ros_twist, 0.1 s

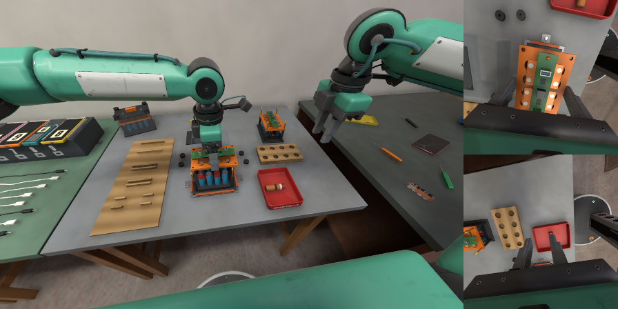R 430 -298 204, 0 0 -100, -100 0 0, 31. L 463 -7 134, 0 0 -100, -100 1 0, 85. Base. Head -8 45. Camera 135 -13 456, 70 -10 -71, -14 -99 0

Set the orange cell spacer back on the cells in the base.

right_twist: {linear: {x: 0.000, y: 0.000, z: 0.000}, angular: {x: 0.00, y: 0.00, z: 0.00}}
right_gripper: {position: 0.031}
left_twist: {linear: {x: -0.002, y: 0.044, z: -0.004}, angular: {x: 0.00, y: 0.00, z: 0.00}}
left_gripper: {position: 0.076}
cmd_vel: {linear: {x: 0.000, y: 0.000}, angular: {z: 0.00}}
head: {pan: 0.00, tilt: 0.00}
